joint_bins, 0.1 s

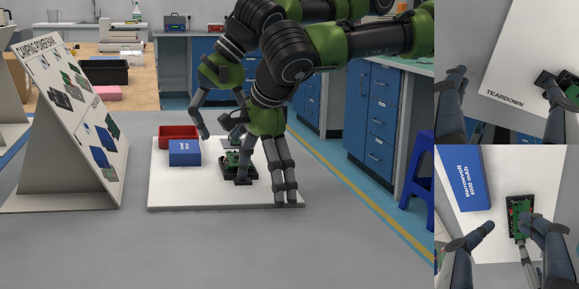R joints -45 12 77 -27 -58 -136, 475 107 904, 1 -1 -100, -99 -14 -1, 41, tips 0 -29 146, 12 29 147, -12 29 147. L joints 18 -11 94 38 -78 93, 396 259 850, -1 3 -100, 47 -88 -3, 126, tips 0 75 145, 12 -74 147, -12 -74 147. Torso joints 789. Base. Camera 431 1154 1149, 5 -97 -25, -100 -5 1

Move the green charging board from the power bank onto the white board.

126 127 127 127 129 131 71 128 129 128 128 127 128 128 127 128 128 128 128 128 128 128 237 128 128 128 128 128 128 128 128 128 128 128 128 128
